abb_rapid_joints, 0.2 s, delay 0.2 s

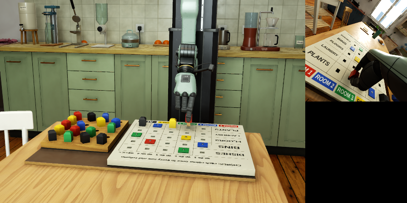R joints -8 -10 123 -2 -76 3, 500 71 82, 2 0 -100, 100 8 2, 9, tips 19 36 148, 21 75 150, 8 54 75, -14 51 68. Torso joints 648. Camera 1775 248 463, -94 -23 -25, -24 97 1
MoveAbsJ [-7.9,-9.5,123.5,-2.1,-75.8,3.3], vmax, fine, tool0;
g_MoveTo 9.3;
Set_thumb [19.2,36.4,148.1];
Set_index [20.8,75.1,149.8];
Set_middle [8.2,54.5,75.3];
Set_ring [-13.5,51.3,67.7];
Set_torso [648.2];

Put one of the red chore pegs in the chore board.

MoveAbsJ [-7.7,-9.8,123.0,-1.7,-75.0,3.1], vmax, fine, tool0;
g_MoveTo 0.0;
Set_thumb [20.3,49.7,144.3];
Set_index [22.9,61.4,145.6];
Set_middle [8.2,53.8,75.9];
Set_ring [-13.5,51.4,67.6];
